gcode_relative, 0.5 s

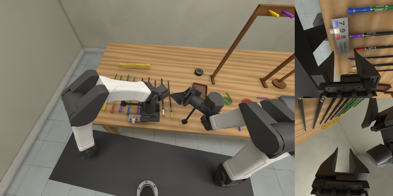R 402 -61 942, 58 82 -5, -64 49 60, 36. L 293 88 847, 0 -7 -100, 99 13 -1, 60. Camera 22 13 1492, 52 10 -85, 18 -98 0

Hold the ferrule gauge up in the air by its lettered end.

T2 G91 G1 X-1.6 Y-0.7 Z-28.4 A0.6 B0.5 C0.2 S60.3
